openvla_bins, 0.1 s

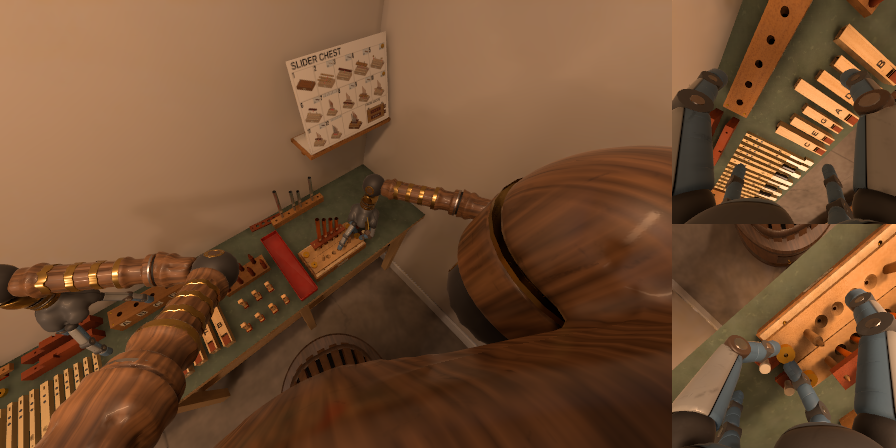R 100 45 1020, -13 65 74, -70 -60 40, 18, tips 0 -21 178, 116 0 177, -4 17 176, -116 0 177. L -705 281 696, 0 56 83, 91 -35 24, 195, tips 0 110 179, 110 0 179, 0 -110 179, -110 0 179. Base. Head -25 56. Camera 1716, 0 -55 -83

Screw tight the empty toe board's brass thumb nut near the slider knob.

128 127 126 131 128 122 26 128 126 128 128 128 128 128 129 128 128 128 128 128 128 128 128 128 128 255 128 128 128 128 128 128 128 128 128 128 128 128 128 128 128 128 128
